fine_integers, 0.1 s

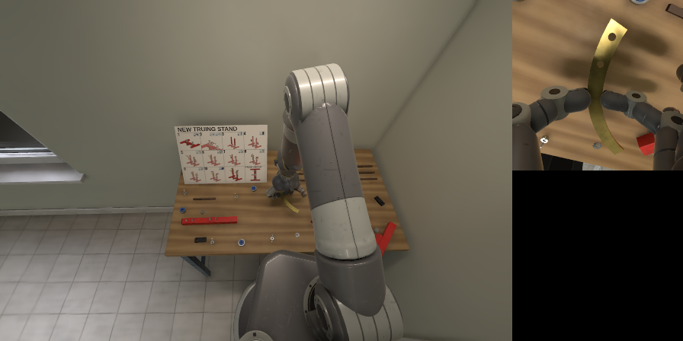R 492 156 70, 0 1 -100, 51 -86 -1, 10, tips 0 -20 158, 30 97 175, 0 13 160, -30 97 175. Base. Camera 9 172 981, 54 12 -83, 22 -98 0
49208,15565,7041,-30193,-8358,-8,952,0,-1960,15840,3034,9656,17521,0,1322,16002,-3035,9747,17529,0,0,0

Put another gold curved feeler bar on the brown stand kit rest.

52682,10096,8229,-30004,-9015,-3,0,0,-1194,15439,3034,9492,17624,0,176,15317,-3034,9576,17624,5,0,-3
